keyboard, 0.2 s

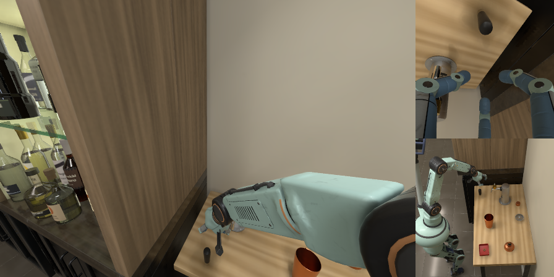R 18 526 414, -16 87 46, -84 -37 39, 50, tips 0 -33 147, 28 16 146, -28 16 146. Camera 727, 0 34 94, 100 0 0

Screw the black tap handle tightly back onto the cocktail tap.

> a11 f24 s10 k1 q16 l8
